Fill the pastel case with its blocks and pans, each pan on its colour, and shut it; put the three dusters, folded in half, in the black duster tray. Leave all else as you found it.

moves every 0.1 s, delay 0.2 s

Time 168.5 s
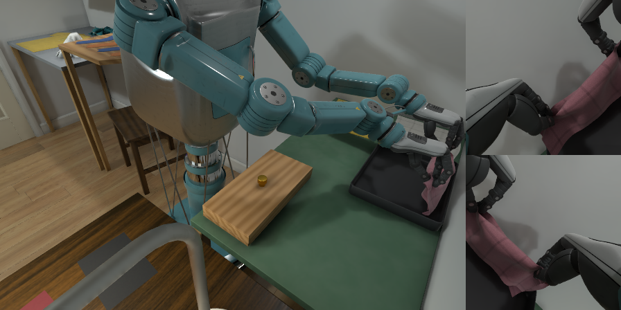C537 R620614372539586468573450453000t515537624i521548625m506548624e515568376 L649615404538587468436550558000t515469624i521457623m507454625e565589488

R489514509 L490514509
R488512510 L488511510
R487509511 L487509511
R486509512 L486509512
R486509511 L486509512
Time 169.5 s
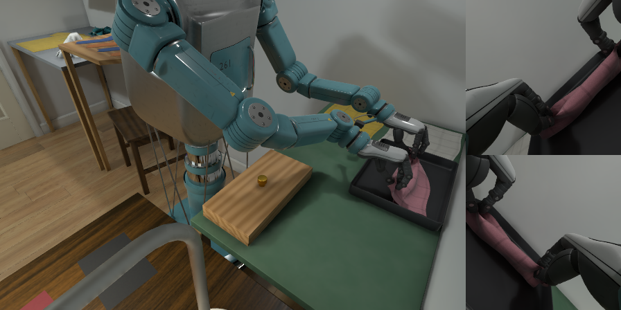C537 R607626383539586468573450453000t515537624i521547625m506548624e508578375 L636626415538586467436550558000t515469624i521457623m507454625e553599500

R487507511 L487506510
R491505508 L491504508
R494503505 L495503505
L497502502
hold
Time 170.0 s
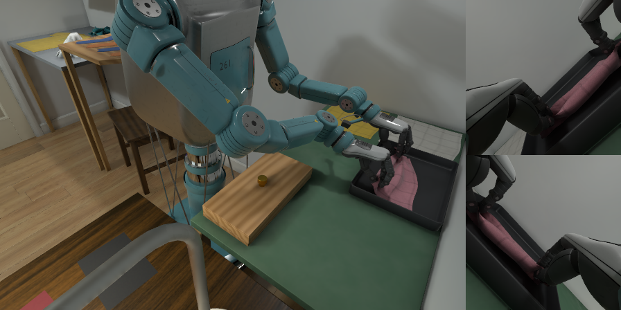C537 R600629388539586468573450453000t515537624i521547625m506548624e505581375 L630629421538586467436550558000t515469624i521457623m507454625e548601505

R500500500
hold
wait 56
Rt503525490i498486493m499495497 Lt502478492i498510494m497506496
Rt502510496i499501500m498506500 Lt501490497i500495501m497494500
Rt501491499i500519501m498521501 Lt500505500i501477503m499479502
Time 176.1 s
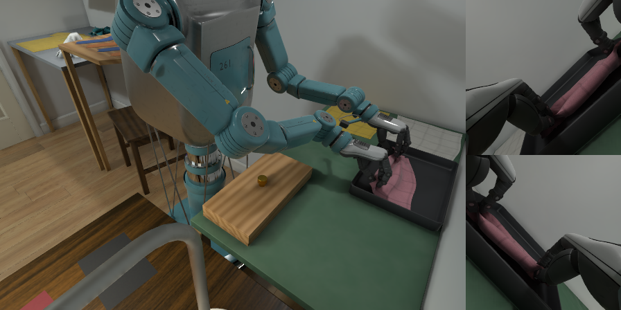C537 R600629388539586468573450453000t515537624i521548625m506548624e504581375 L629629421538587468436550558000t515469624i521456623m506454625e548601505

Rt501482500i500524501m499526502 Lt500513501i501475502m500475502
Rt501478501i500524500m500520501 Lt500516502i499478501m500482500
Rt500487501i500514499 Lt500510501i499486500m499489499
Rt500496500i500505499 Lm500495499
Li500497500
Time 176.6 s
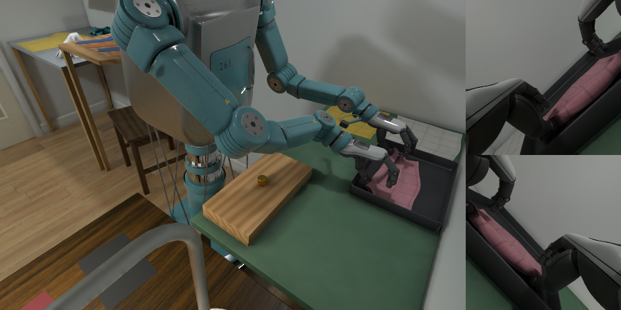C537 R600629388539586468573450453040t515519624i521574626m504574626e504581375 L629629421538587468436550558037t515480624i521429626m504429625e548601505

hold
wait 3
R499497501501500500500 L500497501
R498494502501500501500 L498493502501499501500
R497488502502500502500 L496488503502499502500
R495482504503500503500 L495483504503500503500
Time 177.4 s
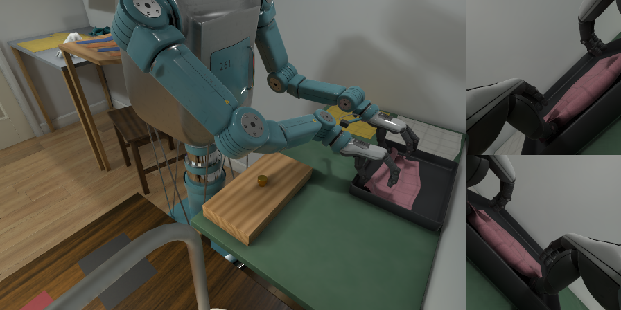C537 R599628388538587468573451453041t515519624i521575625m504574626e504581374 L629628421538587468436549558041t515481624i521426626m504426625e547601505

R492478507504500505500 L493478508504500505500
R490476511506499508500e503490490 L490475512506499507500
R487476515507497511500 L488476516508499510500
R486478518508496512500 L488478520509499512500
R485481518509496513500 L487480521509498512500
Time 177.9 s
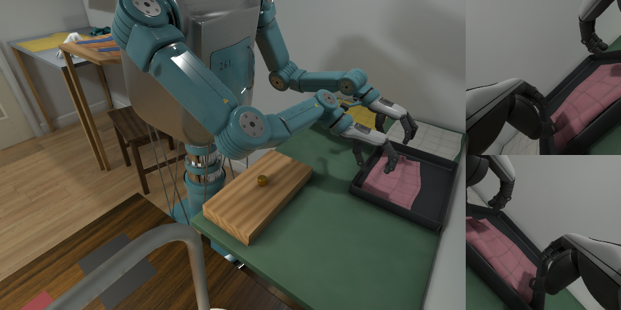C537 R594617394528593477579464451041t515519624i521575625m504574626e505577369 L624617427529593477430537562041t515481624i521426626m504426625e551599509

R486482517509496512500 L488482520509498512500
R488485515507497511500 L490485517508499511500
R491488512506497509500 L492488513507499509500
R494492509504498506500 L495492509505499506500
R496495505502499503500 L497495506503500503500
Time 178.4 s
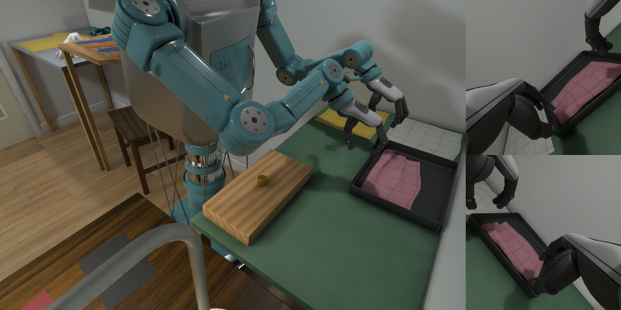C537 R587609403510599493587488453041t515519624i521575625m504574626e507574368 L617609437510599492424513563041t515481624i521426626m504426625e558595511

L498498503
hold
L500500500500500501500
hold
hold
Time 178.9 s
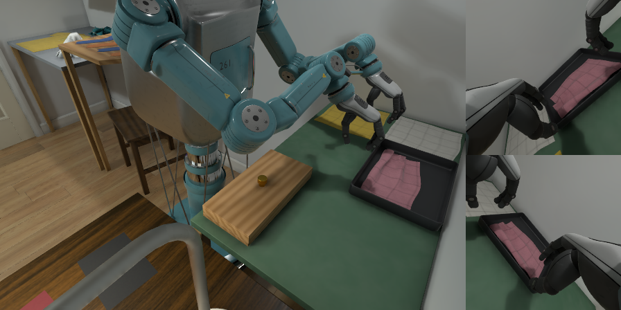C537 R586607404507600494588491453041t515519624i521575625m504574626e507574368 L616607439507600495423509564041t515481624i521426626m504426625e559594511

hold
R502501498501501501500t500504500i500496500m500497499 L501501497t500498500i500502500
R504502496501502501500t500507499i500497500 L503503494501500501500t500492499i500506499m500502500
R508504492501504501500t500502500i500499500m500498500 L505505489t500497500i500503500
R512507488502505502500t500503500i500499500 L507506484502500502500t500495499i500504499
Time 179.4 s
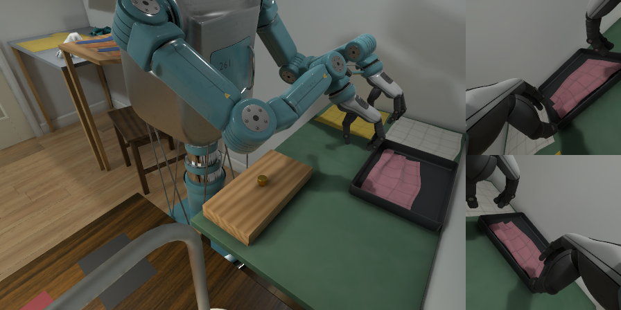C537 R587608403506600495587492452035t516522624i521572625m504572625e508574369 L617608438506600495423508564037t515479624i521428626m504426625e560594510

R516510483503507503500t501511498i500493499m500496499e507493504 L510509478502500503500t501487497i500509498m500505499
R519512481503508503500t500501500i500499500m500499500 L513512475503501503500t500498500i500502500m500501500
R519516481503508503500t500509498i500494499m500496499 L513517476502501503500t500504501i500497501
R516520484502506502500t499493501i500503501m500501501e508494507 L512520480502500502500t499508502m500499501
R512525489501504501500e507492503 L509525486
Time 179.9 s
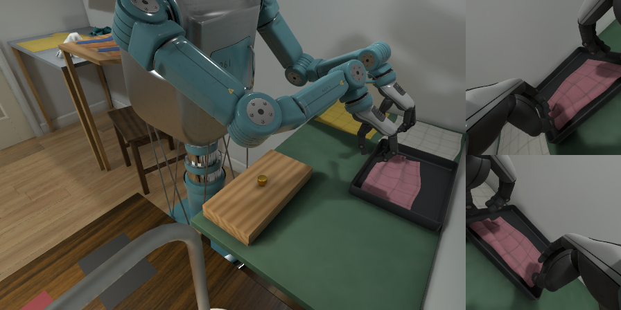C537 R595614395500600500581499441026t516529623i521569625m504570625e511571372 L622614427501600499424501564026t516472624i521433625m504429625e564591498

R508528493e505493501 L506527492500500500500
R504525497e503495501 L503526497
R501521499e502497501 L502522499
R500514500e502498500 L500515500
R500509500e501498500 L500509500
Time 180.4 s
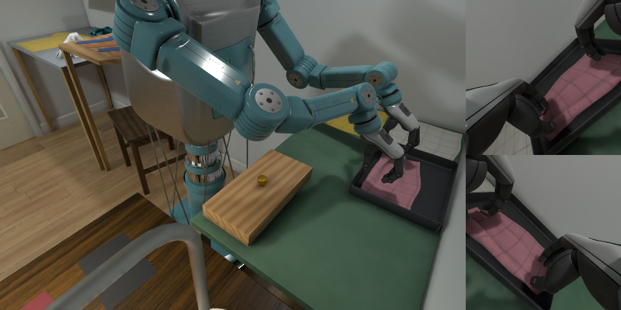C537 R599627391499600500579501438033t515523624i521571626m504570625e514568373 L625627423500600500423500564033t515477625i521430626m504429625e563592494

R500504500 L500504500
hold
hold
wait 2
R500502500 L500501500
R500505500 L500505500
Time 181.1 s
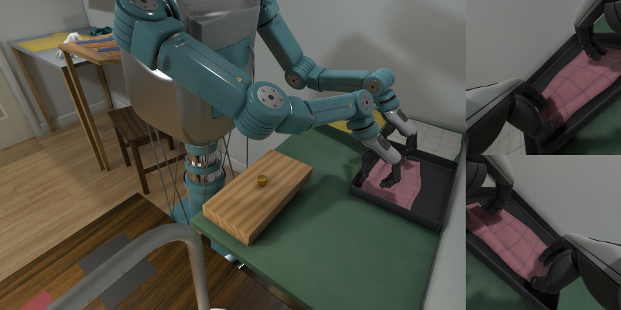C537 R599629391500600501579501438033t515523624i521571626m504570625e514567374 L625629423500600500423500564033t515477625i521430626m504429625e562593494

R500507500 L500507500
R500508500 L500508500
R500507500 L500508500
R500506500 L500507500
R500505500 L500505500
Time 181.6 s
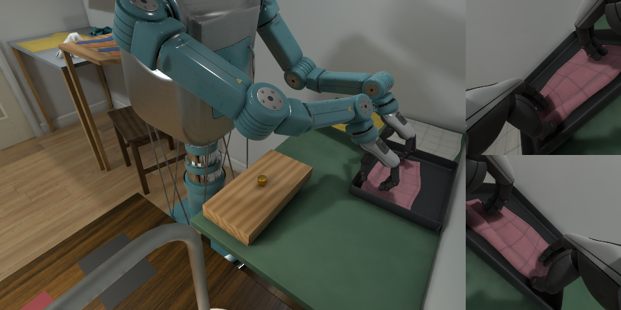C537 R598632391500600501579501438033t515523624i521571626m504570625e514569375 L625633423500600500423500564033t515477625i521430626m504429625e561593494

R500504500 L500505500
R500503500 L500504500
R500503500 L500503501
R500503500 Li500499500
hold
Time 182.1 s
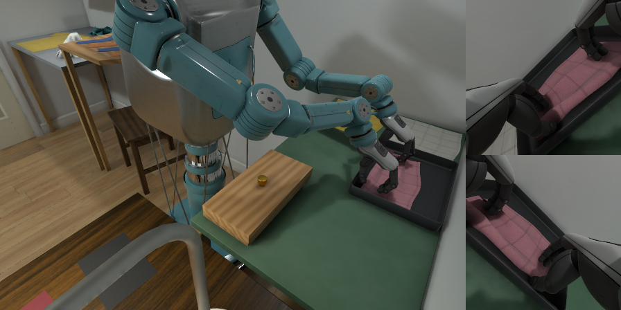C537 R599634391500600500579500438033t515523624i521571626m504570625e514569376 L625634422501600500423500564032t515477625i521430625m504429625e561593494

Rm500501500
hold
Ri501500500 Lm499499500
Li500499500
hold
Rt500500501
Rm500501501 Li501498500
Rt500505500i500495500m500496500 L500503500t500494500i500504500m500504500
Rt500506500
Rt500506500i500495500m500495500 Lm500504501
R500502500t500505500i500495500m500496500 Lt500495499i500504500m500504500
Rt500505500i500495500m500496500 L500502501t500495500i500504500m500505500
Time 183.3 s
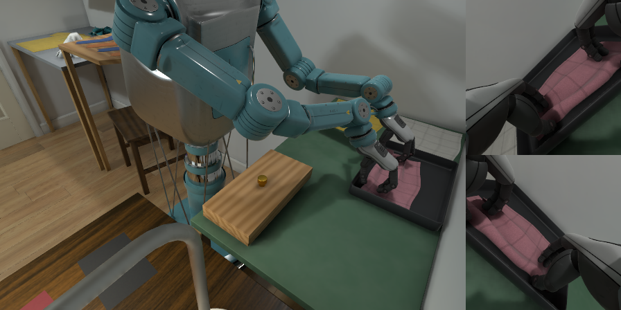C537 R599634391500600500579500438025t515527625i521567625m504567625e514570376 L625634422501600500423501564025t515473625i521432625m504432625e561593494

Rt500505500i500495500m500496500 Li500504500m500505500
Rt500505500i500495500m500496501 Lt500497500i500504500m500505500
Rt500505500i500495500m500496501 Lt500496500i500504500m500505500
Rt500506500i500494500m500495500 Lt500495500i500504500m500505500
Rt500506500i500494500m500495500 L500503500i500504500m500505500
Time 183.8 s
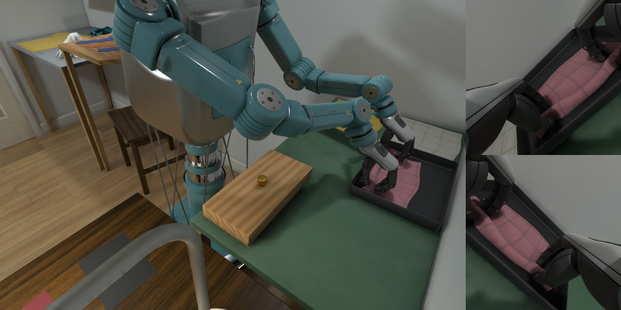C537 R599634391500600500579500438012t515534625i521560626m504561625e514569376 L625634422501600500423500564014t515467624i521438625m504439625e561593494

Rt500506500i500494500m500495500 Lt500495500i500504500m500505500
R500502499t500507499i500493499m500494499 Lt500495499i500504500m500505500
Rt500508499i500492499m500494500 L499503501t500494499i500504500m500505500
R499502500t500505499i500492498m500494499 Li500504500m500505500
R499502500t500503498i499497499m500494499 Lt499495500i500505500m500506500
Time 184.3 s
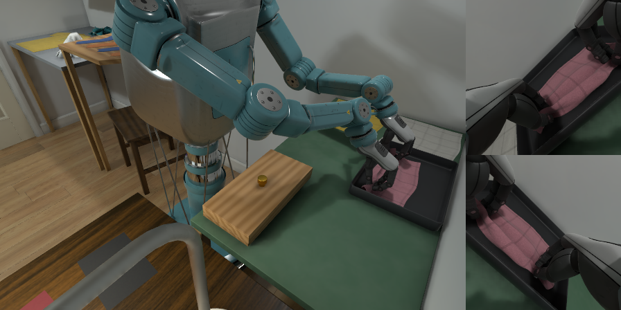C537 R599634391500600500579500438001t516538626i522554626m504554626e514569376 L625634422501600500423501564002t516461625i521444625m504446625e561593494

Rt500509497i499494498m500497498 L499503501t499499500i500505500m501501500
Rt501517494i498490496m500495497 L499503501i500506499
Rt502525491i498485494m500494496 Li500507498
Rt502526490i498484493m501493496 L500503501t500490497i500505498m500504498
Lt501483494i499508496m500507497
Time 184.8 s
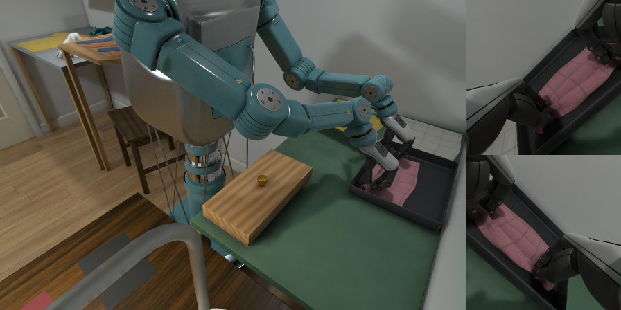C537 R599634391500600500579500438000t515538625i521552626m504552626e514569376 L625634422501600500423500564001t515464626i521448626m504448626e561593494

Lt502476491i499513494m500509496
Rm500492496 Lt502475490
Li498514494
hold
L500502500
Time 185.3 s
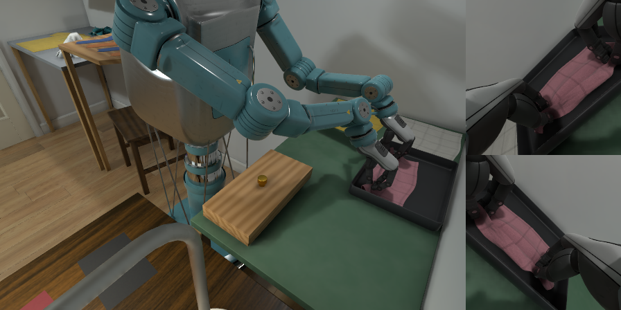C537 R599634391500600500579500438000t515539625i520553626m504553626e514569376 L625634422500600500423500564000t516462625i523448625m503449626e561593494

R500503499
hold
R500502499
hold
L500503501
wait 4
